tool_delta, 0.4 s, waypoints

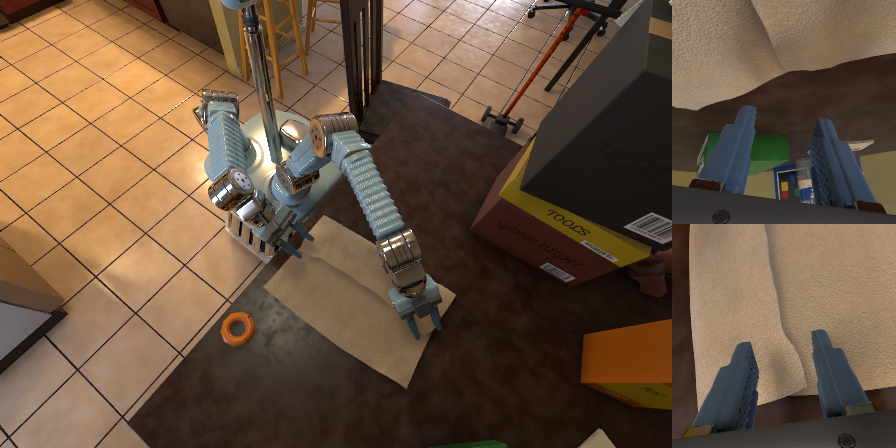R -50 720 308, 65 72 -25, -56 23 -80, 42. L 239 717 111, 40 74 -54, 90 -22 37, 43. Camera 795, 4 89 46, 100 -5 0

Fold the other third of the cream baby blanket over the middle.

R520599488477516501503 L452411518500499480500
